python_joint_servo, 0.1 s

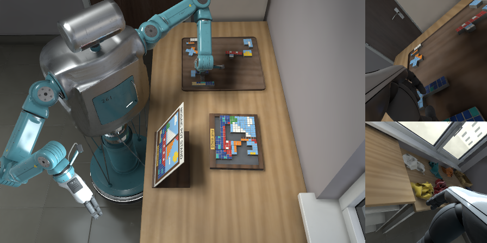R joints 48 56 -13 125 56 -102 36, 473 -329 231, 0 0 -100, 100 0 0, 96, tips 15 -12 123, 21 106 124, 4 106 125. L joints 67 100 -96 134 75 -97 -168, 158 470 34, 0 0 -100, 90 -43 0, 16, tips 17 -25 106, 17 -69 108, 6 -43 74. Torso joints 287. Base. Camera 1015 -354 1299, -45 36 -82, 65 76 -2
right.servo_j([0.837, 0.973, -0.224, 2.174, 0.986, -1.779, 0.624])
right.gripper.move(0.096)
right.move_thumb(0.015, -0.012, 0.123)
right.move_index(0.021, 0.106, 0.124)
right.move_middle(0.004, 0.106, 0.125)
left.servo_j([1.172, 1.752, -1.679, 2.341, 1.309, -1.687, -2.930])
left.gripper.move(0.016)
left.move_thumb(0.017, -0.025, 0.106)
left.move_index(0.017, -0.069, 0.108)
left.move_middle(0.006, -0.043, 0.074)
torso.move(0.287)
base.move(0.000, 0.000, 0.000)

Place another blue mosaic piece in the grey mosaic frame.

left.servo_j([1.148, 1.779, -1.692, 2.368, 1.248, -1.667, -2.974])
left.move_thumb(0.018, -0.024, 0.107)
left.move_middle(0.006, -0.044, 0.074)
